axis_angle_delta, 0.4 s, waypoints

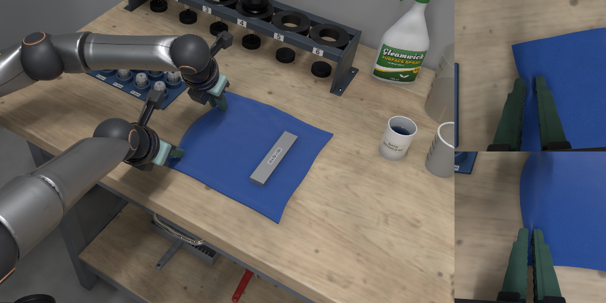R 543 175 17, 46 49 -74, 73 -69 0, 5. L 658 294 17, 33 35 -88, 72 -69 -1, 13. Camera 458 -460 720, 19 65 -74, 97 -24 5

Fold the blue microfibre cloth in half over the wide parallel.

right position: 0.2 -0.3 -0.4; rotation: -0.11 0.98 0.13 0.5; gripper: 0.8
left position: 0.3 -0.3 -0.3; rotation: 0.35 0.94 -0.02 0.5; gripper: 0.7
